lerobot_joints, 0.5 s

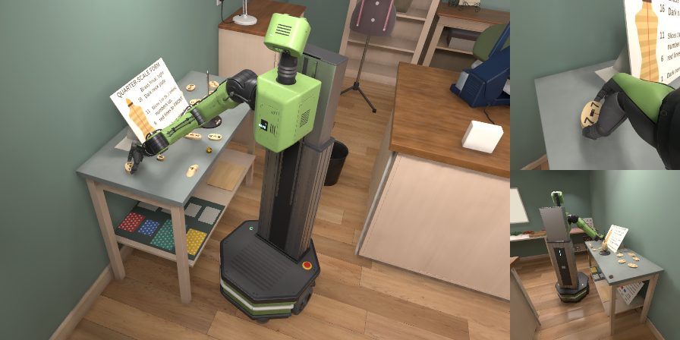R joints -7 47 115 -107 134, 389 -491 800, 42 -23 -88, -47 -88 1, 39, tips 15 9 125, 15 82 125, 6 43 71, -10 40 63. Torso joints 624. Base. Camera 1041 627 1811, -62 -46 -64, -63 77 6
{"j1.pos": -7.3, "j2.pos": 46.6, "j3.pos": 115.5, "j4.pos": -107.3, "j5.pos": 134.1, "grip.pos": 41, "thumb_x.pos": 14.8, "thumb_y.pos": 8.6, "thumb_z.pos": 124.5, "index_x.pos": 15.1, "index_y.pos": 81.6, "index_z.pos": 125.5, "middle_x.pos": 6.3, "middle_y.pos": 43.4, "middle_z.pos": 71.2, "ring_x.pos": -9.7, "ring_y.pos": 40.0, "ring_z.pos": 63.1, "t1.pos": 624.5, "forward.pos": 0.0, "left.pos": 0.0, "turn_left.pos": 0.0}

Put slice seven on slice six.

{"j1.pos": -10.5, "j2.pos": 49.7, "j3.pos": 123.1, "j4.pos": -112.2, "j5.pos": 137.4, "grip.pos": 25, "thumb_x.pos": 15.6, "thumb_y.pos": 21.0, "thumb_z.pos": 123.6, "index_x.pos": 16.1, "index_y.pos": 70.2, "index_z.pos": 124.5, "middle_x.pos": 6.3, "middle_y.pos": 43.5, "middle_z.pos": 65.8, "ring_x.pos": -9.7, "ring_y.pos": 40.6, "ring_z.pos": 57.9, "t1.pos": 624.4, "forward.pos": 0.0, "left.pos": 0.0, "turn_left.pos": 0.0}
